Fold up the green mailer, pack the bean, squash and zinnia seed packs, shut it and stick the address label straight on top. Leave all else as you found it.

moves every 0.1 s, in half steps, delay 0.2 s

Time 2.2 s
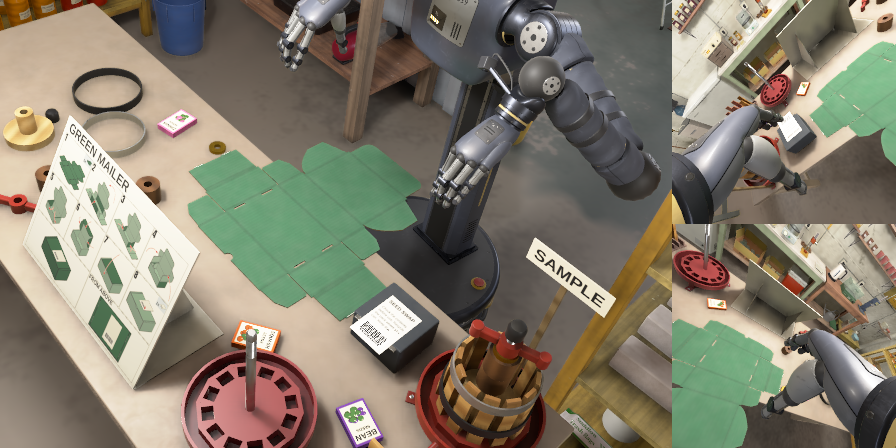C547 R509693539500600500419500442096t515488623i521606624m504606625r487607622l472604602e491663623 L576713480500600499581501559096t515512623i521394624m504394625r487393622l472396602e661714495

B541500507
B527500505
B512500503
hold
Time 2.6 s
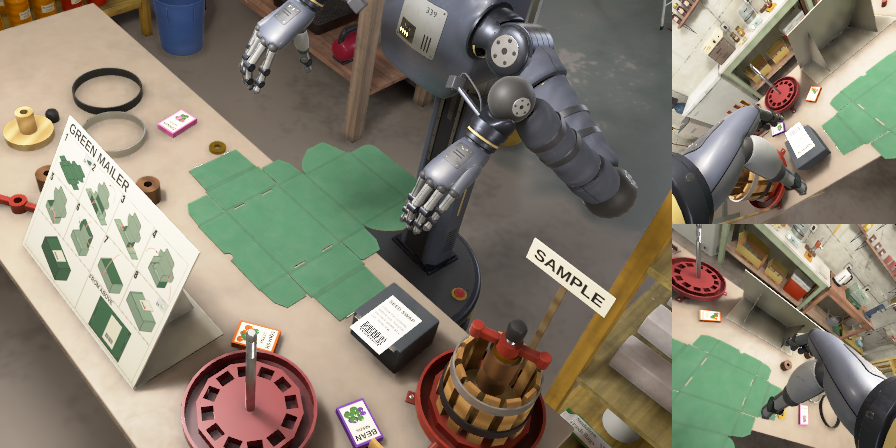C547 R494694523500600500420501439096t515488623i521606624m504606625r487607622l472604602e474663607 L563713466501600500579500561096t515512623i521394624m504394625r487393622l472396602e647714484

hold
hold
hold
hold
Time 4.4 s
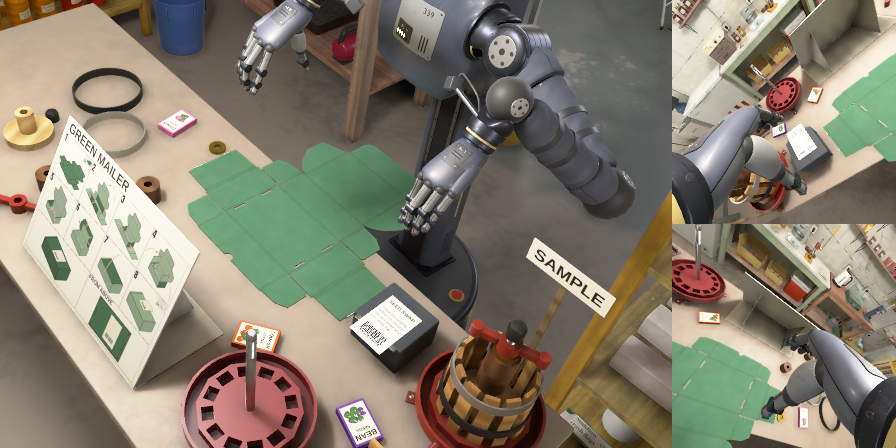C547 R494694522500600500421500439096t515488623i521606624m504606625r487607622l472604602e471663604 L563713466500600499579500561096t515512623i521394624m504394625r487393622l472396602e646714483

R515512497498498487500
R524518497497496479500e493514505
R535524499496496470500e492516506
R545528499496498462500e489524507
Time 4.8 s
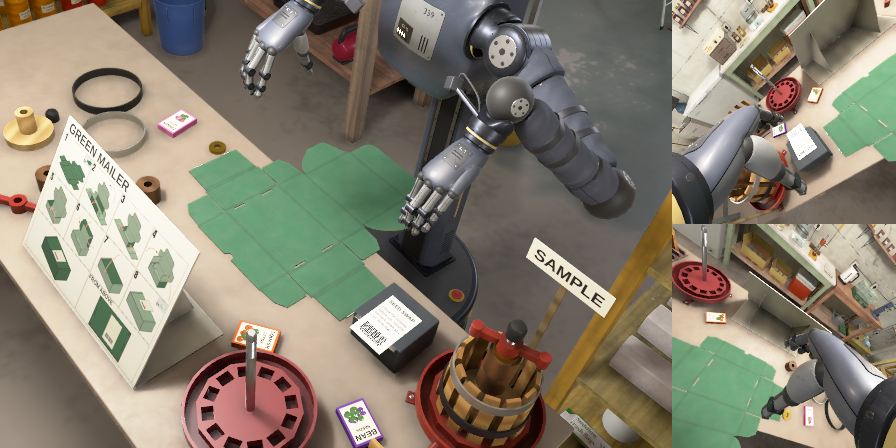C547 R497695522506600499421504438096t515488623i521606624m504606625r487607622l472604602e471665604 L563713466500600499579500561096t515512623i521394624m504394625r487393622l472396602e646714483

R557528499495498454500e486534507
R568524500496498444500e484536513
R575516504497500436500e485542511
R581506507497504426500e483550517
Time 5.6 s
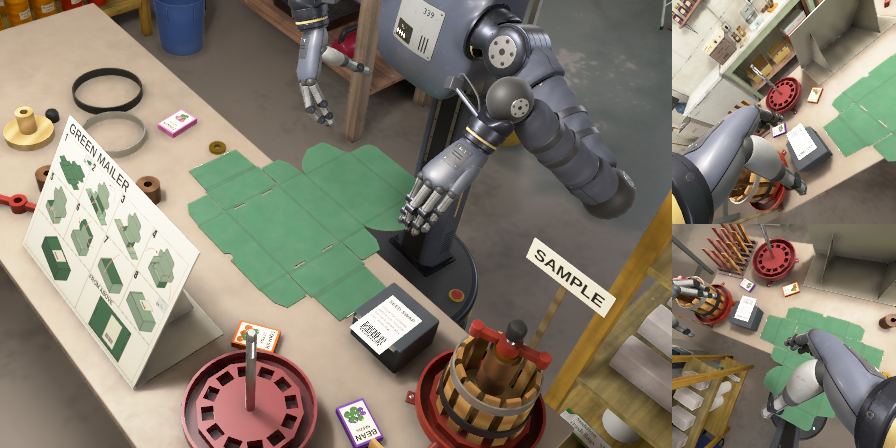C547 R529700523580559493450561438096t515488623i521606624m504606625r487607622l472604602e465680609 L563713466500600499579500561096t515512623i521394624m504394625r487393622l472396602e645714483

R538424511517522394500e491568529
R512414508523524388500e493572536
R482410503529526383500e497568537
R450418497536526381500e499572544
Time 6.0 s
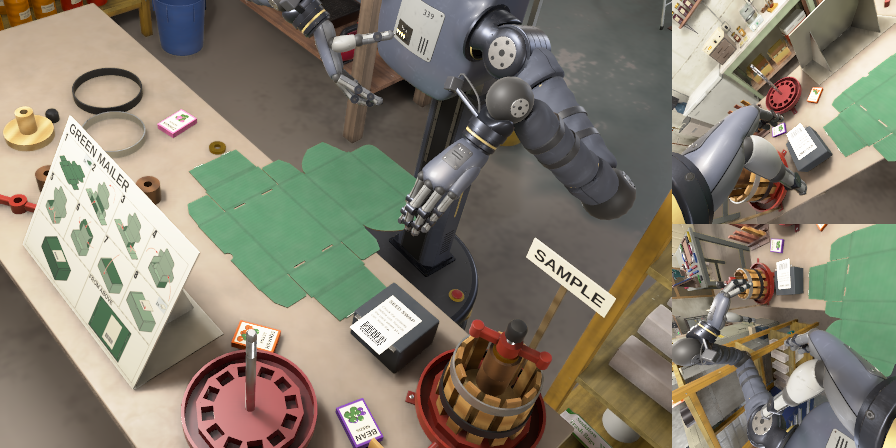C547 R540683525598489481500587450096t515488623i521606624m504606625r487607622l472604602e462693614 L563713466500600499579500561096t515512623i521394624m504394625r487393622l472396602e645714482

R421432490542524380500e503574545
R397454485546524379500e508572546
R378482482550522380500e511568549
R367514483553520380500e514564551
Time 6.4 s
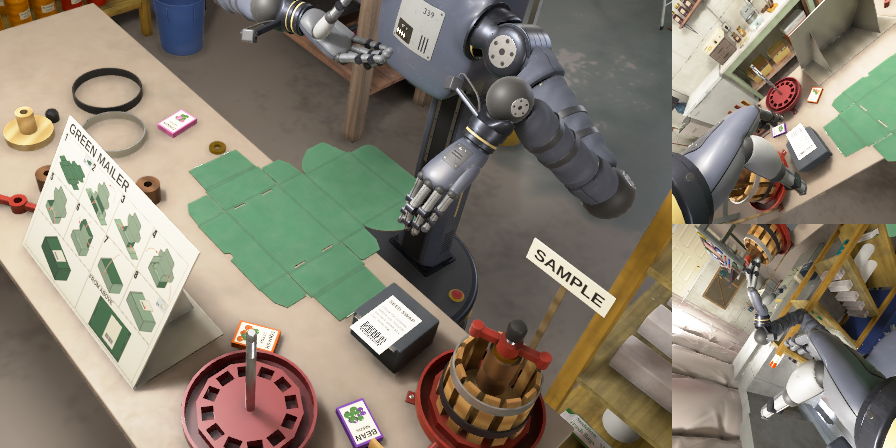C547 R526664522551429452565569468096t515488623i521606624m504606625r487607622l472604602e462708623 L563713466500600499579500561096t515512623i521394624m504394625r487393622l472396602e646714483

R364548486556518379500
R372582493558516384500
R387608500557514388500
R407628510557514391500
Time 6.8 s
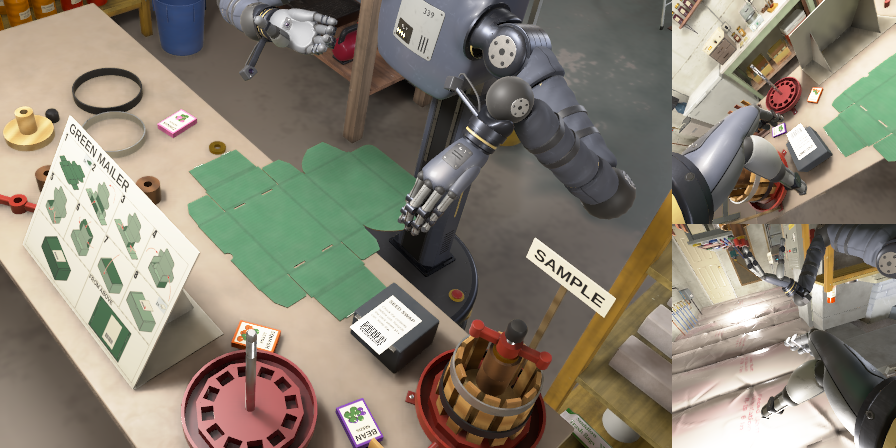C547 R495670517478443420596504471096t515488623i521606624m504606625r487607622l472604602e465721634 L563713466500600499579500561096t515512623i521394624m504394625r487393622l472396602e646714483

R429644521556514395500e525542553
R453654536558514402500e528540553
R475660550558512408500e528532556
R495656564559512416500e526524559
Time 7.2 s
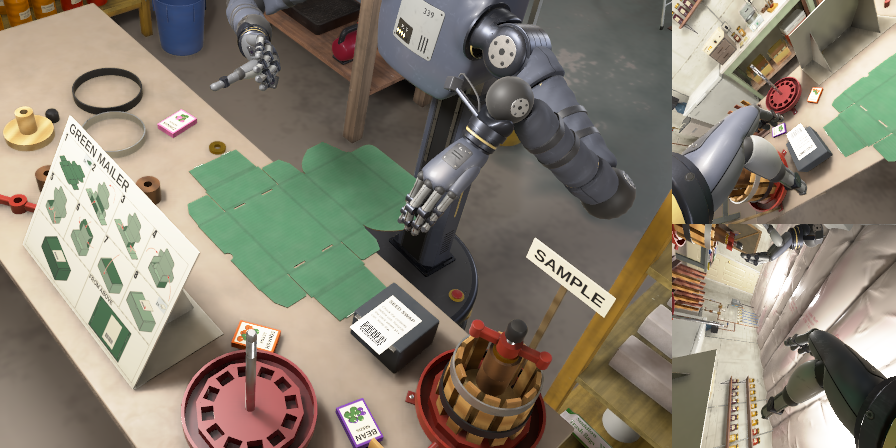C547 R475702520450513414571449451096t515488623i521606624m504606625r487607622l472604602e469730647 L563713466500600499579500561096t515512623i521394624m504394625r487393622l472396602e646714483

R511644573557512428500e523516556
R522626579554510441500e521510552
R529608583550508451500e520504551
R533592581545508460500e516500546
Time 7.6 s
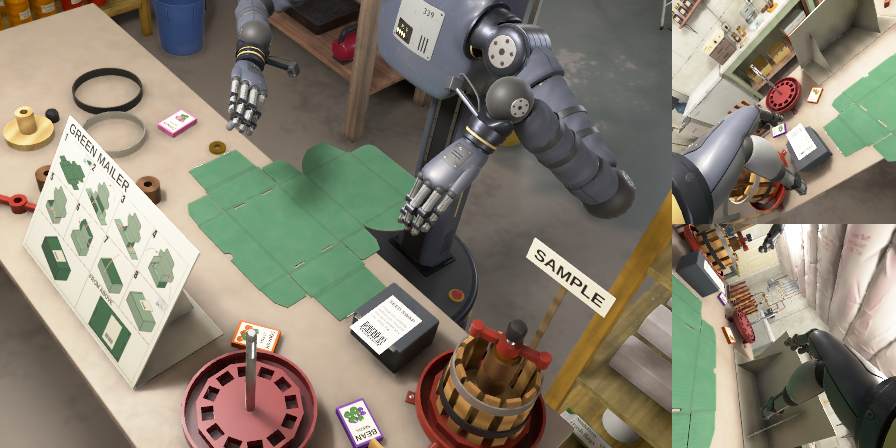C547 R476737536469571437532446423096t515488623i521606624m504606625r487607622l472604602e475736659 L563713466500600499579500561096t515512623i521394624m504394625r487393622l472396602e646714483

R533576576541506467500e514496539
R529560570536504473500e512496532
R527546560531502479500e509494526
R524534549524500484500e506496521
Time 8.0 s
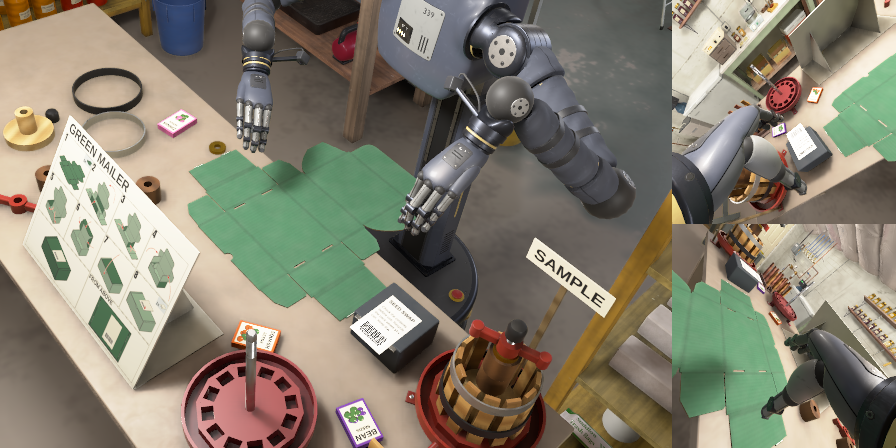C547 R484756554491593465515467407096t515488623i521606624m504606625r487607622l472604602e479736670 L563713466500600499579500561096t515512623i521394624m504394625r487393622l472396602e646714483

R517522536518500489500e504496514
R510514522511500493500
R505504510505500497500
R502502504
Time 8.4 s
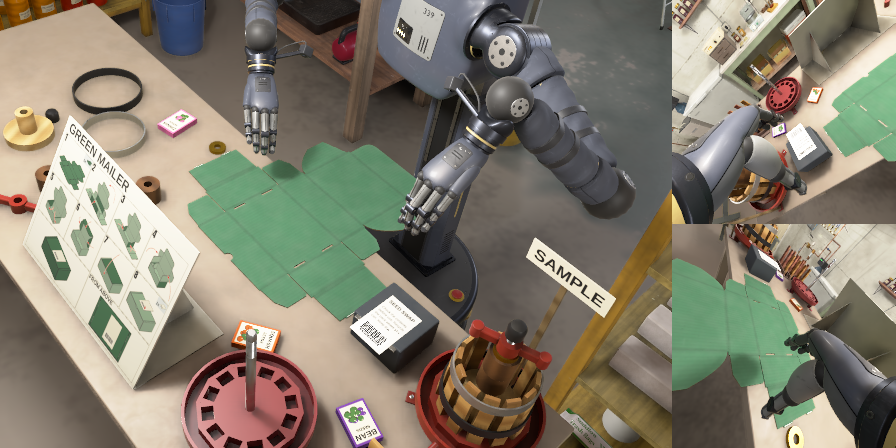C547 R489764564501598481511481402096t515488623i521606624m504606625r487607622l472604602e481735675 L563713466500600499579500561096t515512623i521394624m504394625r487393622l472396602e645714483

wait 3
Lm500502500
Li498500500m500519499r500511501l500502501
Li496500500m500544485r500542494l502524507
Li495500500m501555462r502564467l506554496
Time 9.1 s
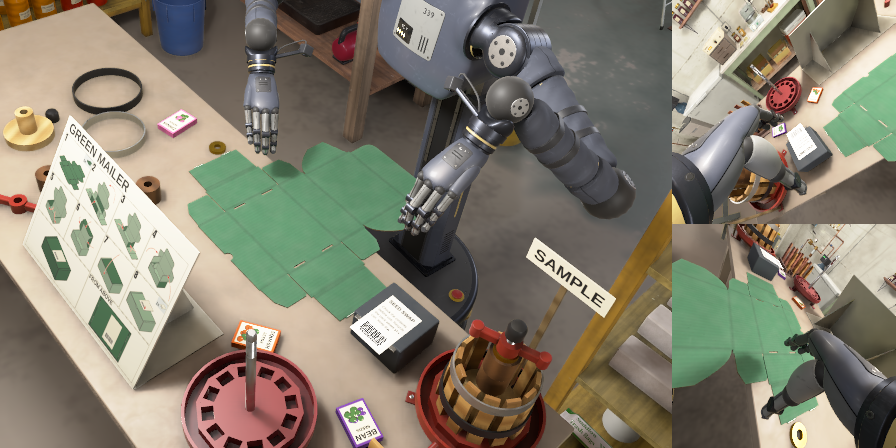C547 R489764565502598483511482402096t515488623i521606624m504606625r487607622l472604602e481735675 L563713466500600499579500561096t515512623i521394624m504394625r487393622l472396602e646714483

Lm502542456r503551448l507561468
Li498500500m502518468r502524456l504538454
Lm501504487r501504479l502512463
Lm500501494l500500483
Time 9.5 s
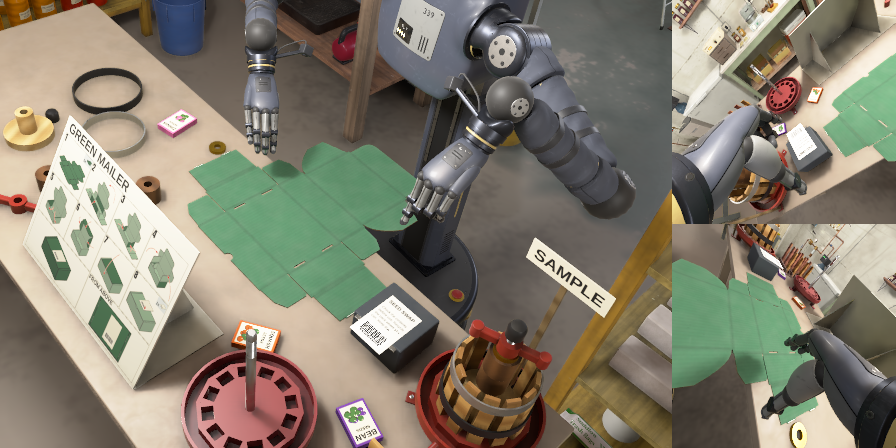C547 R489764565502598483511482402096t515488623i521606624m504606625r487607622l472604602e481735675 L563713466500600499579500561073t515512623i516395624m505452591r489457591l477450598e646714483

Lm500500496r500499495l501500494
Rm500498500
Ri498500500m500481499r500489501l500498501 Lr500500498
Ri496500500m500456485r500458494l502476507 Lr500500499
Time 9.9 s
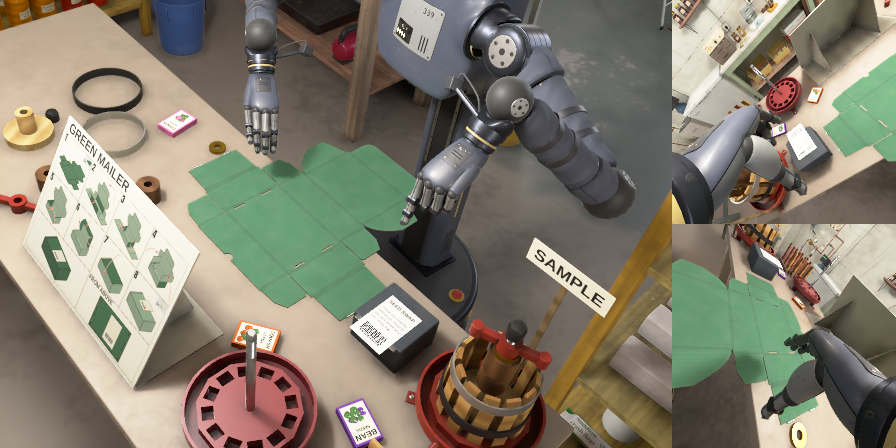C547 R489764565502598483511482402096t515488623i521606624m504606625r487607622l472604602e481735675 L563713466500600499579500561072t515512623i516395624m506456576r490461569l479461560e646714483

Ri495500500m502445462r502436467l506446496
Rm502458456r503449447l507439468
Ri498500500m502482468r502476456l504462454
Rl502488463
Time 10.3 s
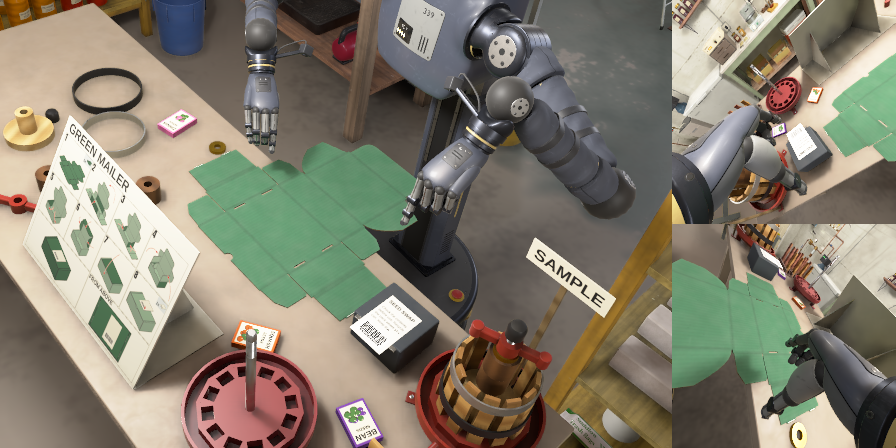C547 R489764565502598483511482402081t515488623i517606624m504562610r488563614l474578609e481735675 L563713466500600499579500561072t515512623i516394624m506456575r490460567l479461559e646714483

Rm500499494l500500483
Rt500501500i500499500m500500496r500501495l501500494 Lt500499500i500501500
R498502499t500509501i500491501 L498510506500504500500t500491502i500509502
R498504499t500513501i500488501 L494526513500512503500t500489501i500512501
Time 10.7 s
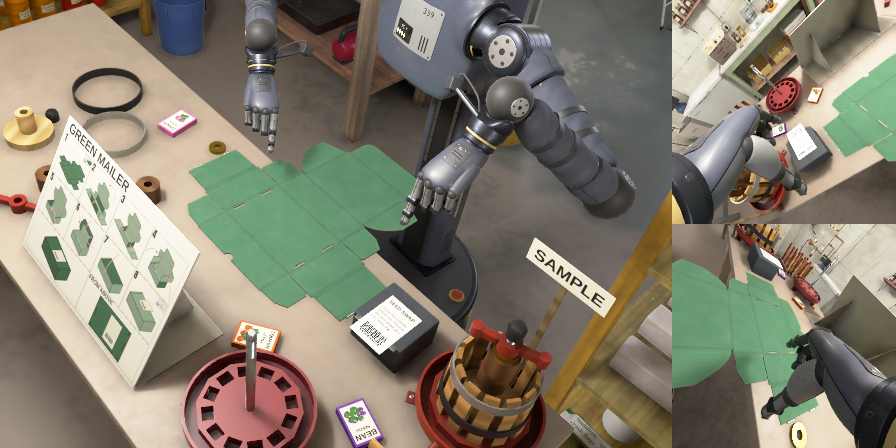C547 R489764565502598483511482402072t515488623i516605624m506544577r490539570l479539562e481735675 L563713466500600499579500561072t515512623i516394624m506456575r490460566l479461559e646714483

R498506499t500514499i499485495 L492538519499516504500t500486500i500515496
R498508499t500512493i500486489 L490542521499516504500t500488495i500512492
R500508500t500513486i501486483 L490542521500516503500t499489490i500514483
R500506500t500511485i501489488 L489540519500516503500t501488483i501511486
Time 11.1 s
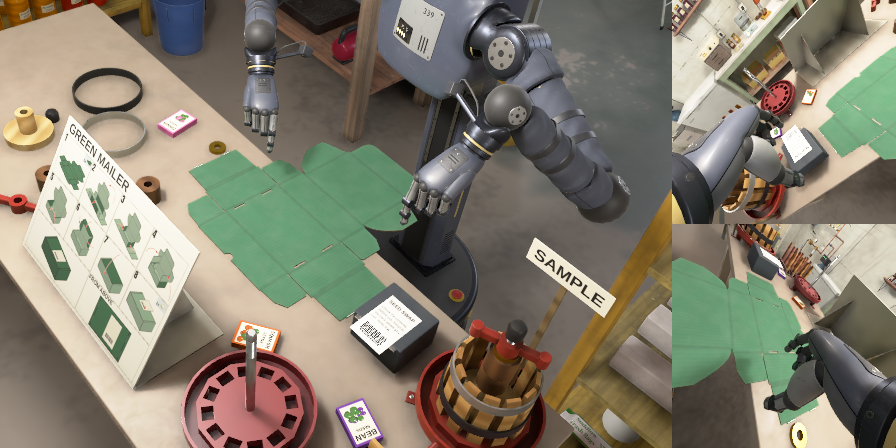C547 R489765565502598483511482402052t515500624i515592624m506544575r490540566l479539559e481735675 L562718468499600499583502555054t515501624i516408625m506456575r490460566l479461559e645720485

R498506499t501512489i501490494 L489540519499518504500t501490486i501510491
R498508499t501512494i501490498 L490540521499518504500t501488492i501510498
R500508500i501487500 L490542521500516503500t500490497i501512500
R500506500t501510499i500495500 L490540521499516502500t501488499i501510500
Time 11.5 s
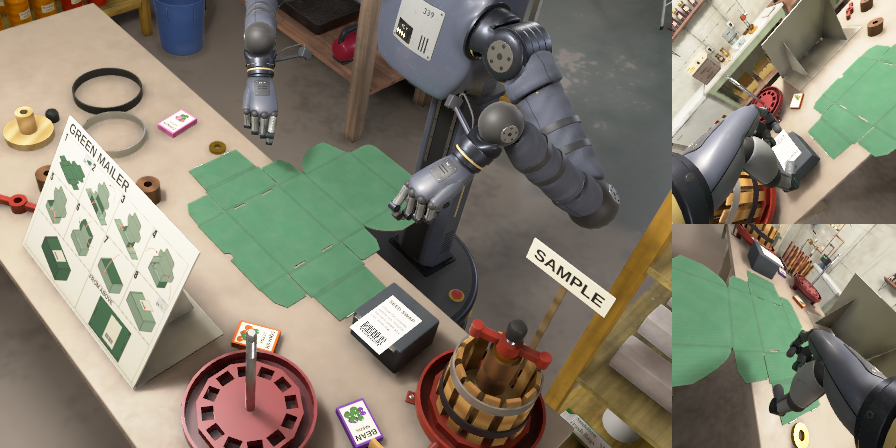C547 R488766565502598483511482402029t516516609i516575608m506544575r490540566l479539559e481736675 L559727472496600499590504544030t517485609i516424608m506456575r490460566l479461559e646729490

R498508499i501495500 L490540521497516503500i501505500
R498508499t501505500 L490542521499518504500i500503500
R498508499t500498500i500497499 L489542519500518503500t500498500i500501500
R498506499t500501498i501491497m500500498r500500498l500501499 L489540519500516503500t500502499i501506498m500500499r500500499l500499499
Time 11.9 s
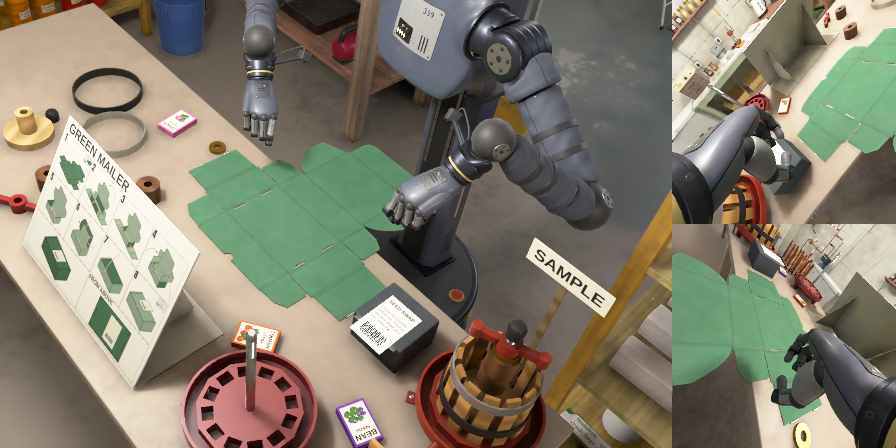C547 R488768564502598483511482402011t517528606i517566608m506544574r490540566l479539559e482736675 L557736477494600499594506533011t517472606i518436608m506456575r490460566l479461559e647735495

R498506499t500502500i500499500m501500500r501500500l500501500 L490540521499516504500t500501500i500501500l500499500
R498508499t500502499i500497499m501500500r500500499 L490540521499516504500t500498499i500503499
R500508500t501508498i501495498m500500498r500500498l500500498 L490540521499516504500t501491497i501506497m500500497r500500497l500500498
R500506500t500501501i499502501m499500501r500500501l500500501 L490542521500516503500t500499500i500501500m500500501r500500501l500500501
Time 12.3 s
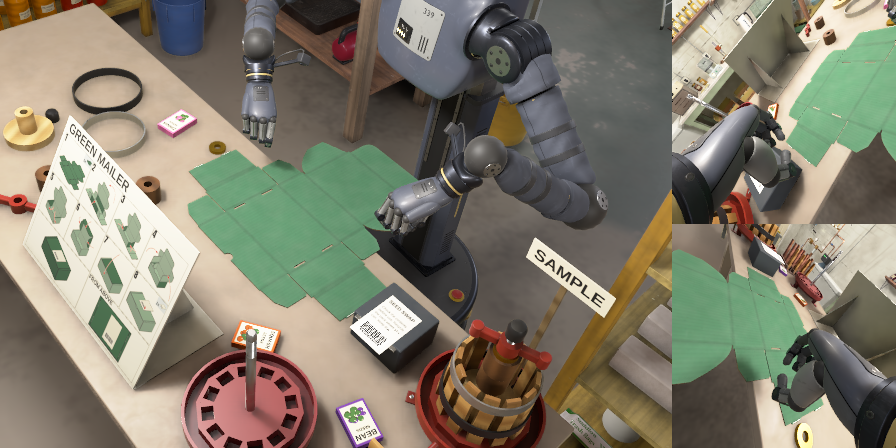C547 R488770564502598483511482402006t517530605i518559606m506544573r490540565l479539559e482737675 L554745481491600500598509520008t517471606i518440607m506456574r490460566l479461559e648741501

R498506499r500500501 L490542521500518503500t500501501i499497501r500500501
R498506499i499505502m500500502l500500501 L490540518499518504500t500503502i499495502m500500502
R498508499 L490540518499516504500
R498508499 L490540521500516503500
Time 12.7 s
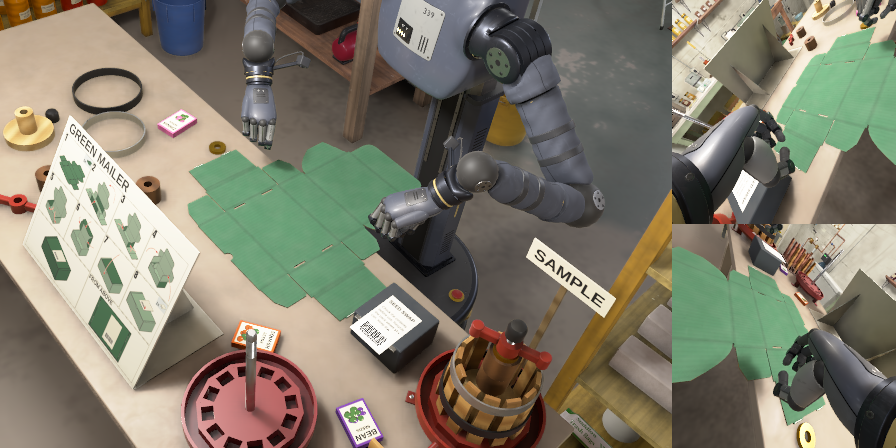C547 R488771564502598483511482402004t517533606i518560607m506544574r490540566l479539559e482737675 L552754486489599501599511507004t518468605i518441607m506457574r490460566l479461559e649744506

R498506499502500501500 L490540521500516503500
R498506499 L490542521499516504500
R500506497 L489540519499516504500
R501508498 L489540519500516503500
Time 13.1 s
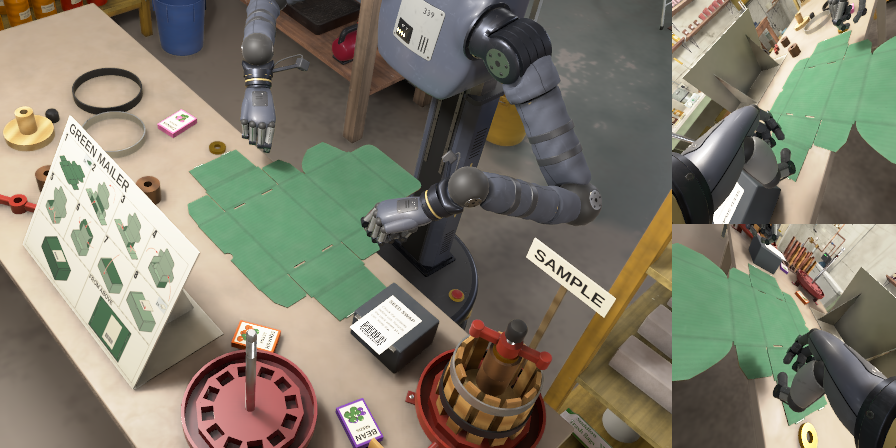C547 R487773564502599483511483402006t517532607i518562608m506544575r490540566l478539559e483738674 L550762490487599502599513495006t518469606i518438608m506456574r490460566l479461560e649747510

R500508500 L490540521500518503500e493514515
R498508499 L492540519499518504500
L493530515499512504500
R500502500
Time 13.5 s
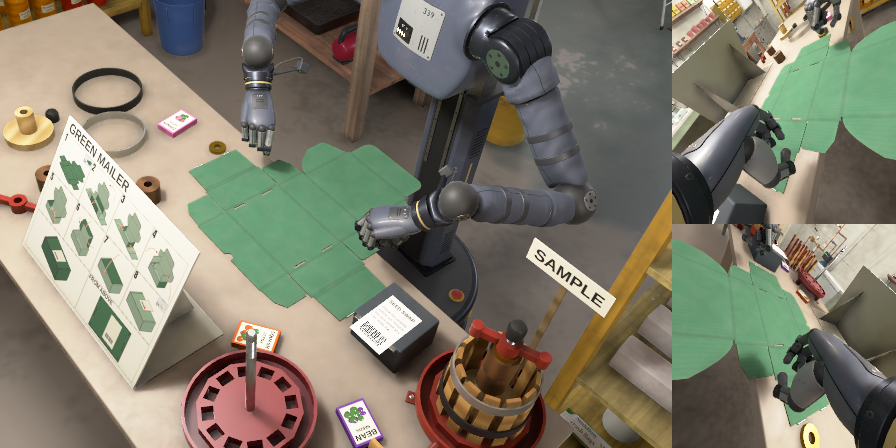C547 R487774563502599483511483402006t517532607i518562608m506544575r490540566l478539559e483738674 L547771495485599504597516482006t518469606i518438608m506456574r490460566l479461560e649749513

hold
hold
hold
hold
R502524501 L500524500
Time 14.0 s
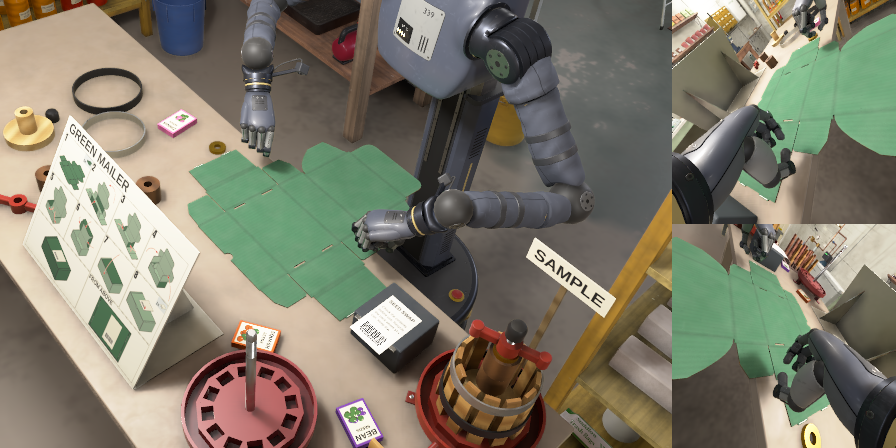C547 R487775563502599483511483402006t517532607i518562608m506544575r490540566l478539559e483739674 L546775496483598504596518477006t518469606i518438608m506456574r490460566l479461560e648750514

R504546501 L499546502
R504548501498502499500 L499548502501500498500
R501538498 L499540502
R501530498 L499530502
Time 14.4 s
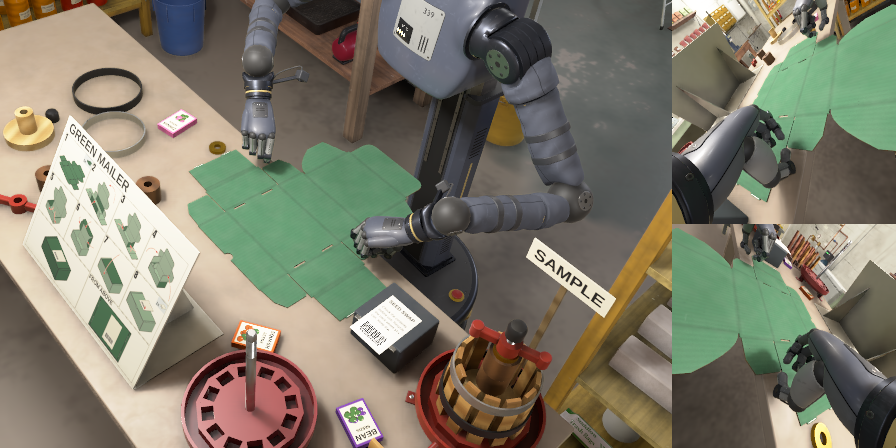C547 R488781563502599483511483402006t517532607i518562608m506544575r490540566l478539559e485740674 L546781497483598504596517477006t518469606i518438608m506456574r490460566l479461560e648751516

R501524498 L500524503
R503514500
L500512500
Rt501498501 L498512499t501501502
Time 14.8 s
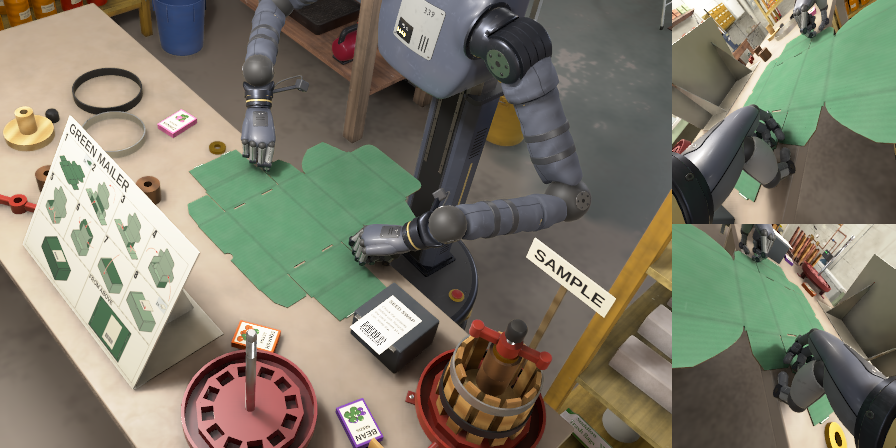C547 R488786563502598482510482402005t517533606i518562608m506544575r490540566l478539559e487742674 L546786497483599504596517477006t517468605i518438608m506456574r490460566l479461560e648752518

hold
R501508498t502498502 L499512502
R505506494500498500500t502498502i500501500 L493508508t501502502
R510502488 L488504514t501502503
R513502485t502498502 L486504517
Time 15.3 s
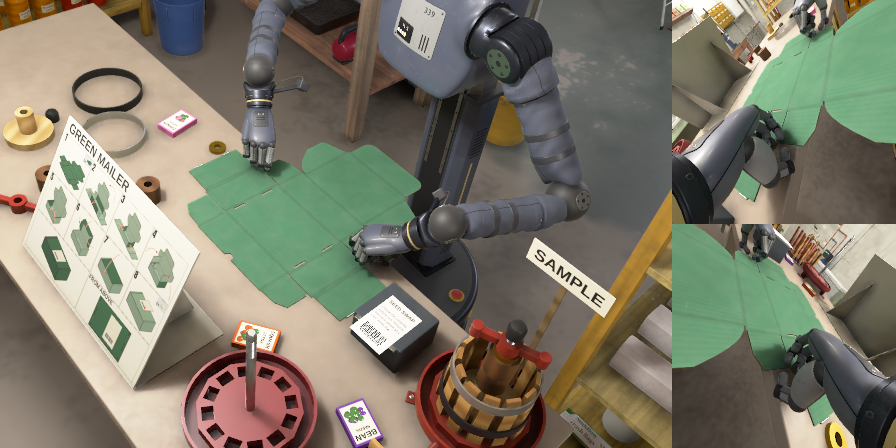C547 R488786563502598483510483402005t516532605i518562608m506544575r490540566l478539559e487742674 L546786497484599504596517477005t517467605i518438607m506456574r490460566l479461560e648752518

R512502486 L487506515
R512504489t502499501
hold
Rt504501500 L492510509t505499500
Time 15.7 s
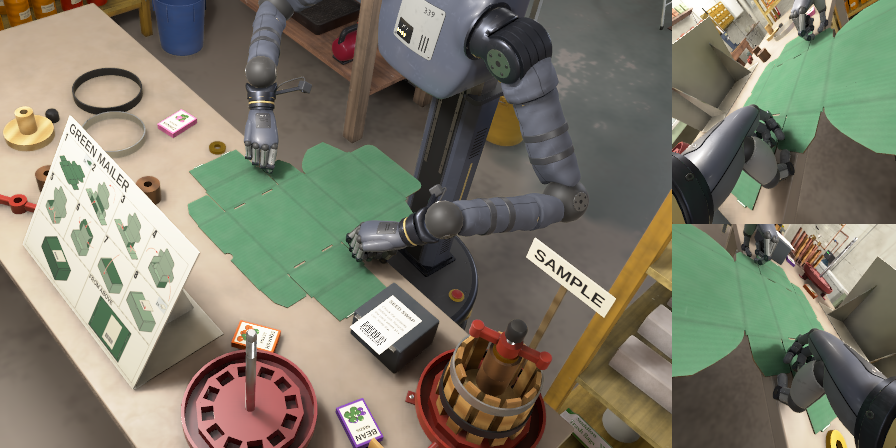C547 R490786561501599483511483402008t516530607i518563608m506544575r490540566l478539559e487744672 L545786499484599503596517477008t515470607i518438608m506456574r490460566l479461560e647753518

R507506492t505502499
R507504492 L493508508t506498499
R508494491t506503499 L492498509t506497499
R511480491t506504499 L491484513
R513466488t506505498 L488470516502500501500t507495498
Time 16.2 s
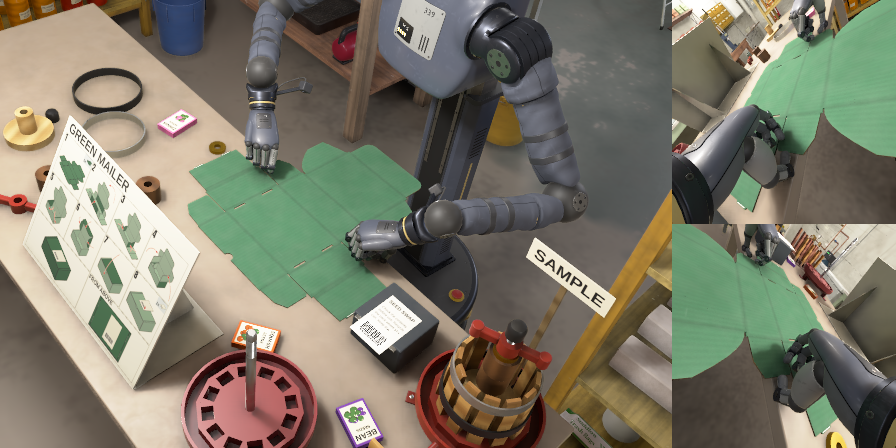C547 R490786561501599483511483402010t515529607i518563608m506544575r490540566l478539559e487744672 L544785499484599504596517477009t515471608i518438608m506456574r490460566l479461560e647753518

R519458484t506508496 L486460520t507493496
R525456477t506509495 L479458527t507491495e481508494
R532460469t507511494 L473460535t508490494e476512498
R537468460t508511494 L466470542t508489494e469516500
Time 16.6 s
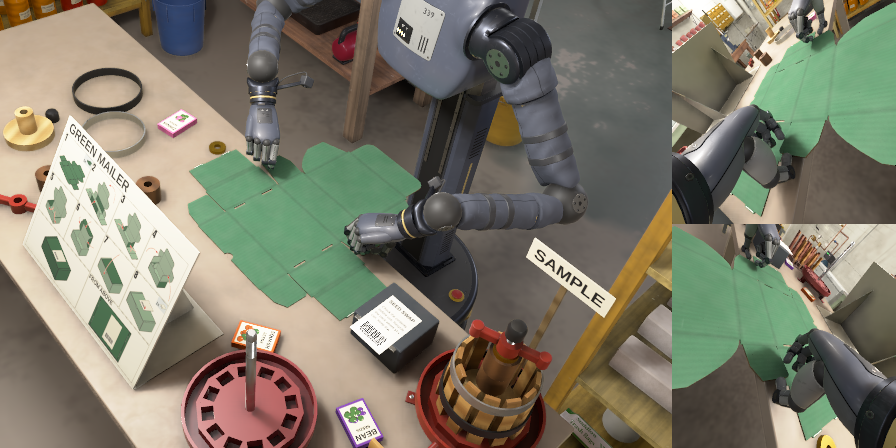C547 R490780560501599483511483402013t515526610i518563608m506544575r490540566l478539559e485743670 L543780500484599503596516476012t515474610i518438608m506456574r490460566l479461560e646753516

R536482458t507510497 L462484544t508490495
R536492458 L461494546t505494499
R536498458t501500503 L462500544500500500500t502499502
R535508459t500497503 L464508543t498504505
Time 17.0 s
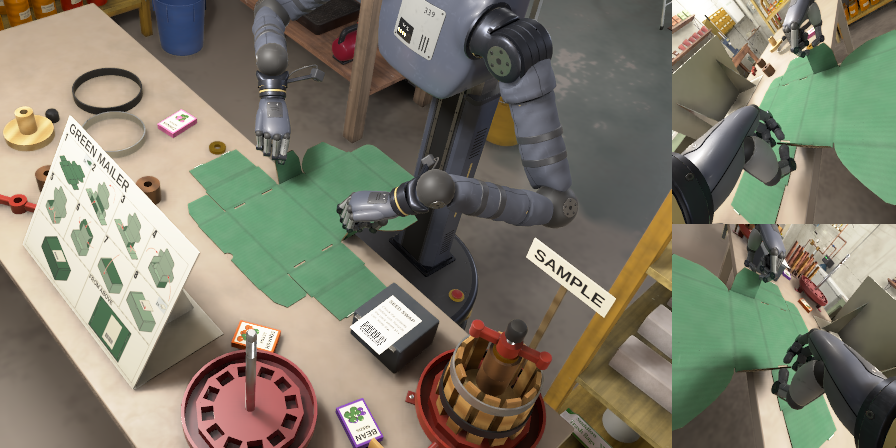C547 R497772553502598482511482402001t521537601i518563608m506544575r490540566l478539559e485746662 L538772507483599504596517477001t521463600i518438608m506456574r490460566l479461560e640755514

R535518462t499495503 L466518539t496506505i500503499r500500499l500500499
R530528468t498494504 L473528532t496504504i501504498m500500497r500500497l500500497
R522534474t498494504 L478534526t497505503i500499500m499500500r500499500l500501500
R514534483t497495503 L484538518t498504503m500500501r500500501
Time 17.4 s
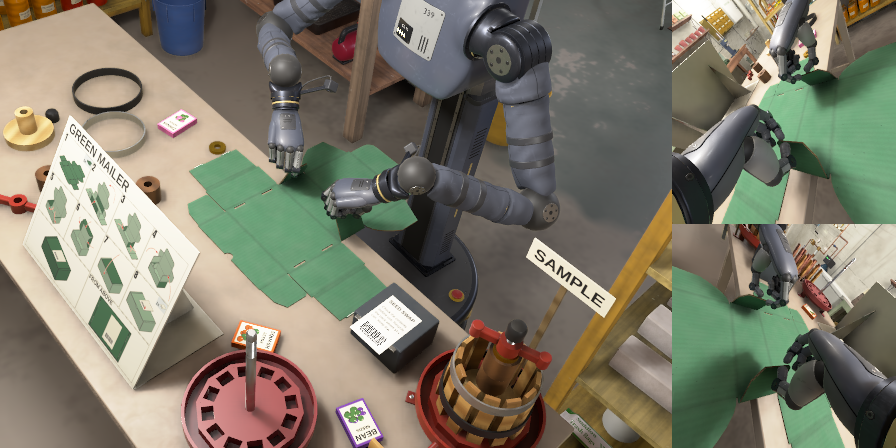C547 R504773544502598483511483402001t522538603i518563608m506544575r490540566l478539559e487751652 L530773516484599504596517477002t521464603i518438608m506456574r490460566l478460560e633759516

R509536489t497496502 L491538511t498505503l501500501
R505534494t497497502i500499500 L495534506e502508520
R503530497 L497528503t499504503e503506518
R498518499t497497503i500497499 L500518500t500505503
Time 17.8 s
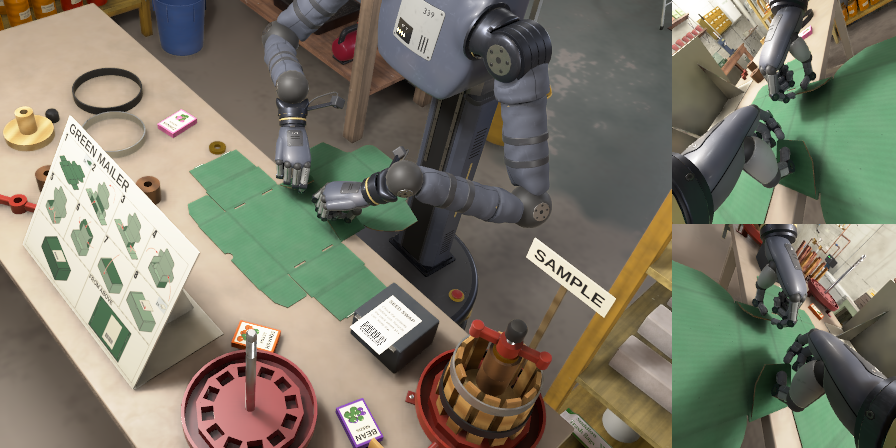C547 R508780540502598483511483402007t519532606i518564608m506544575r490540566l478539559e491755649 L526781520483599504596517477005t517467605i518436608m506457574r490460566l478461559e631762520

Rt498496503i500496498 Lt500506504i500502499
Ri501496497 Li500503498
Ri501495496 Lt500507504
R496504502t498495504 Li500504497
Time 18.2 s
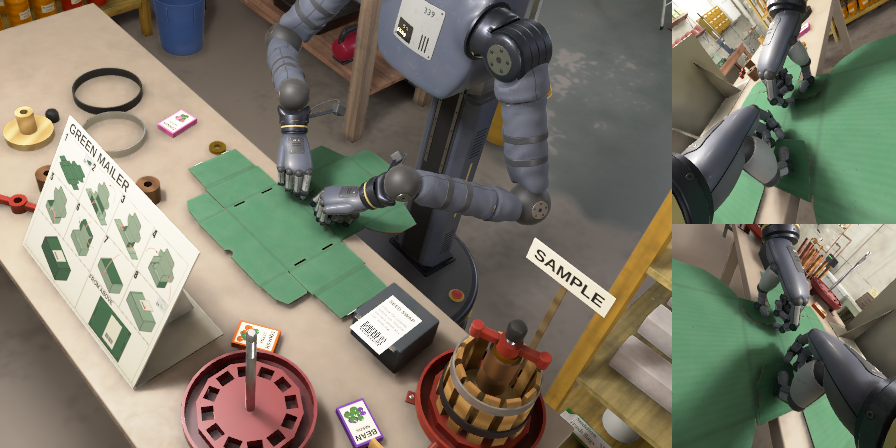C547 R509784540502598483511483402006t518533605i517565610m506544575r490540566l478539559e493756649 L526784521483599504596517477005t517466604i518435609m506457574r490460566l479461559e631762523

Rt498495503i501494495 Lt500508505
Lt501508505i501504497
Lt501508506i501505497
Rt499496503i501495496
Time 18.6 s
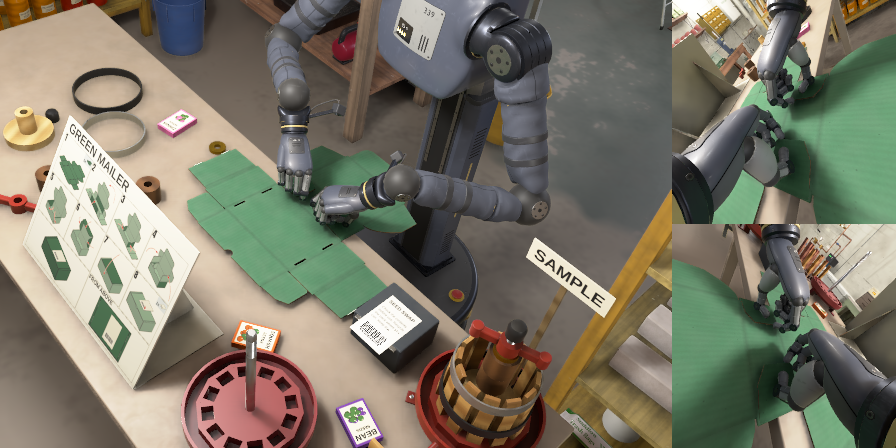C547 R509784540502599483511483402006t518533605i517565610m506544575r490540566l478539559e493756649 L526784521484599504596517476006t517467604i517436609m506457574r490460566l479461559e631763523

Rt500499502i501495497m500500499 Lt501509506i501505496
Rt500501501i501494497m500500497r500500498l501500498
R496502502r500500497 L501504496
R496484502m500500497l501500497 L501486496i501506495
R493462502m500500497r500500497 L502466494t502509506
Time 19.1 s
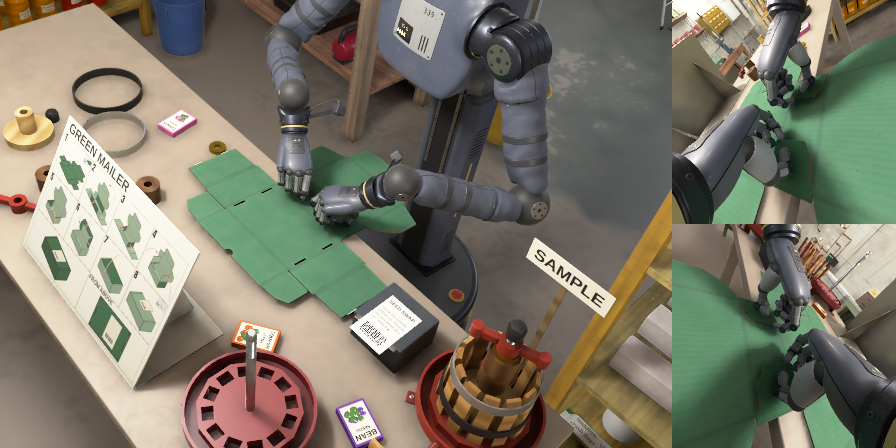C547 R509784540502599483511483402006t518533604i517565609m506544573r490540565l479539559e493756649 L526784521484599504596517476006t517467604i518436609m506457574r490460566l479461559e631763523

R491446508t500501500m500500497l500500498 L508450491t501508504
R488440514t500502500i501496499m500500497r500501498l500501498 L512440486
R482434521t500501500i500500501m500500497r500501498 L518432479t500503500
R471432533t500498501i500503501m500500503r500500502l500500502 L527430465t500496499i499498502e504480464
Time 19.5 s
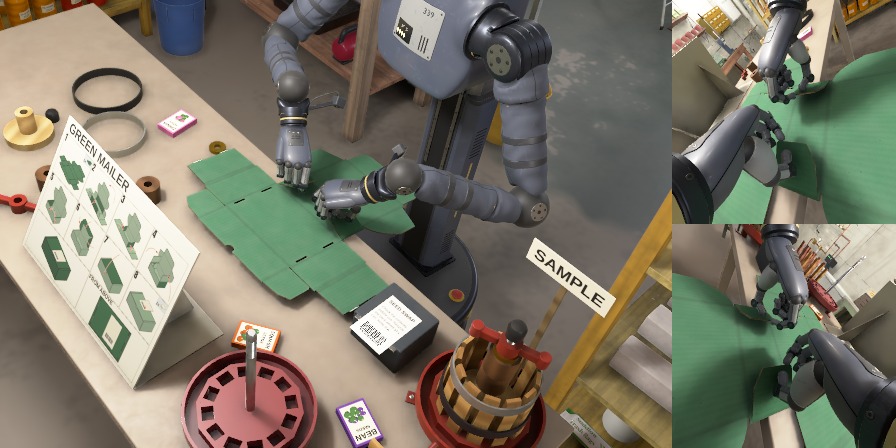C547 R508777540502598483511483402003t518533605i518560607m506544569r490540562l479540556e490754648 L526777520484599504596517477009t518472608i518440606m506457574r490460566l479461559e630762520

R452450553i499504501m500500506 L546448447t499494498i499496503e530474468
R437474564t500495501i499505501 L556472429t499501499i498490503e549466474
R424494540503500500500t499491499i498511500m500500504r500500502l500500502 L532494420500500497500t499507500i499488501e525472471
R415506504t499490500r500500502 L494506415
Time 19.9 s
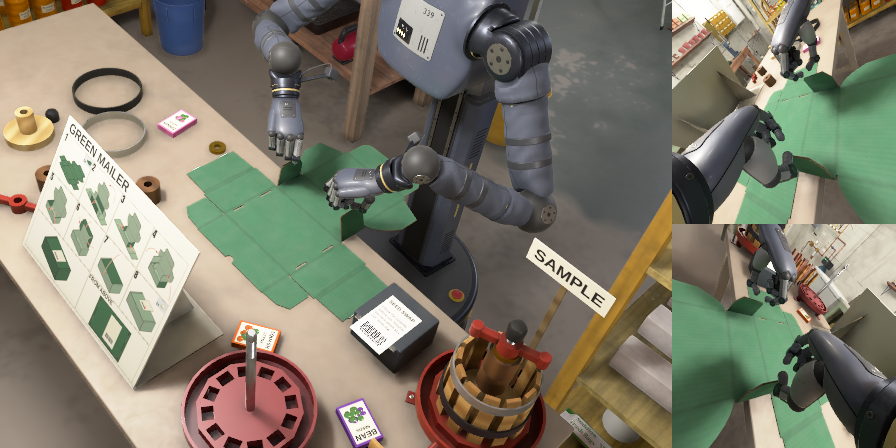C547 R501764548502598482511482402005t518533606i518561607m507543571r490540563l479540556e484748654 L533764512483599504596517477009t518472608i518440606m506457574r490460566l479461559e633757512

R410518467506500500500l500500502 L457518415500500494500t499504499i499495500
R411524447507500501500r500500502 L436526418498500493500
R415526440507500501500 L430526422498500493500t500500499
R415524443507500501500l500499501 L432526423498500493500
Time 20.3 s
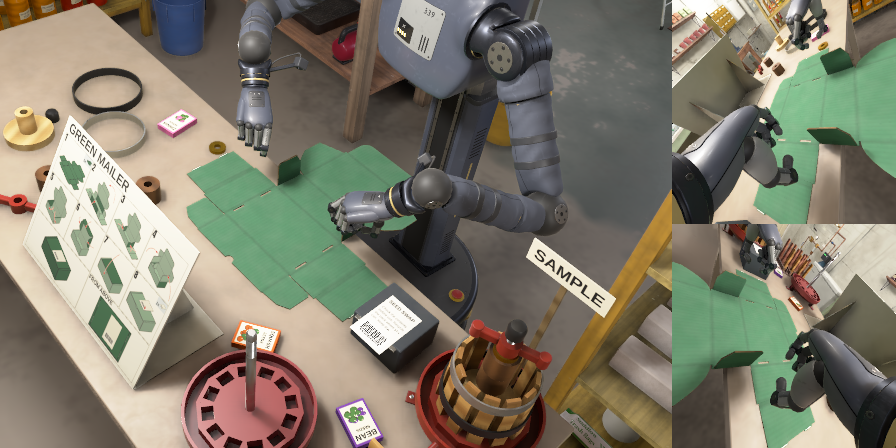C547 R484765551502599485511485402020t517523606i517572608m507543574r490540565l478540558e479741658 L533765495486599504596515477021t517478607i517428607m506457574r490460566l479461559e631753505

R416524444507500501500 L430526424497500495500
R416524441506502502500 L430526424497500495500
R415526440506502502500 L430526424497500495500
R419524447506500502500 L435524428497500495500
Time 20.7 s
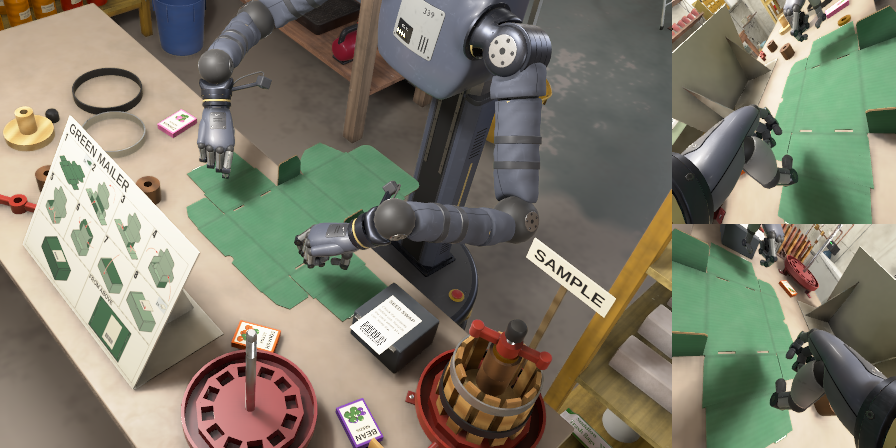C547 R465770538502600490511490401021t517522606i517572608m507543575r490540566l478539560e475739642 L518770477491600503597509476021t517478606i517427608m506457574r490460566l479461559e613750497

R451514468 L460514458
R484504488 L485504487
hold
R502498504
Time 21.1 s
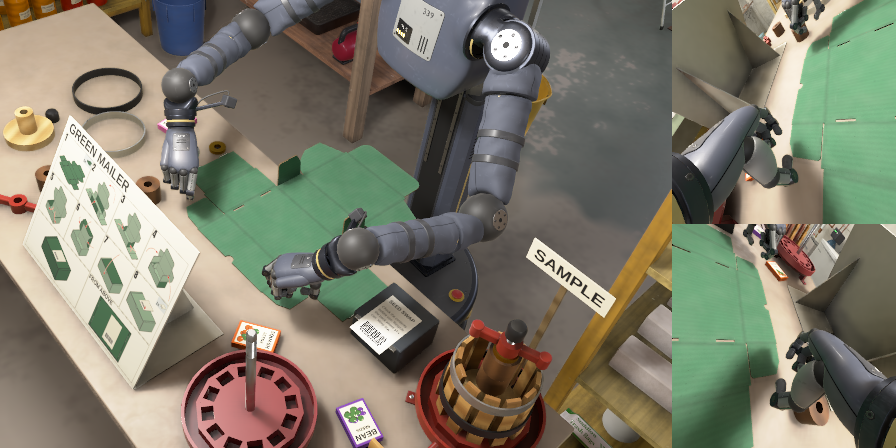C547 R449775527501600495511494401021t517522606i517572608m507543575r490540566l478539560e474735626 L506775463495600502597505476021t517478606i517427608m506457574r490460566l479461559e597745493

hold
hold
R498502499 L501502498
R500502500
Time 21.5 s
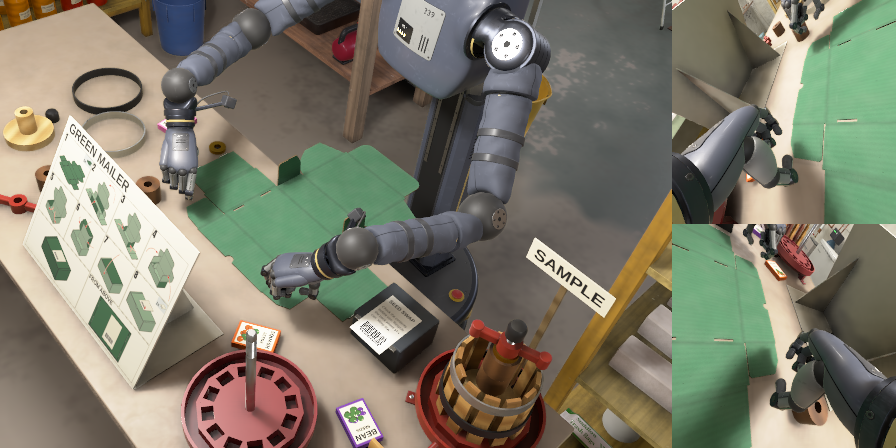C547 R449775527501600494511494401021t517522606i517572608m507543575r490540566l478539560e474735626 L506775463495600501597505476021t517478606i517427608m506457574r490460566l479461559e597745493

L501500498
hold
hold
hold
